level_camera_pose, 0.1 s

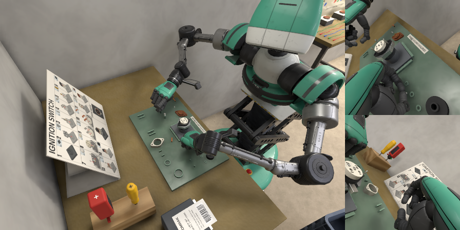R -59 655 612, -44 79 -41, -31 -57 -76, 3, tips 18 34 106, 18 60 108, 6 43 74, -10 40 66, -21 39 60. L 92 723 461, 0 100 0, 43 0 -90, 0, tips 18 -38 106, 19 -52 108, 7 -44 68, -9 -40 60, -21 -40 54. Base. Camera 745, 0 74 67, 100 0 0
R485664403456579459469443424003t500500500i500500500m500500500r500500500l500500500 L523681365500600500543500410000t500500500i500500500m500500500r500500500l500500500 B500500500

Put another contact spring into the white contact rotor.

R485664403456579459469443424002i500499500l501499500 L523680366t500497499i501504498m500500499r499499499
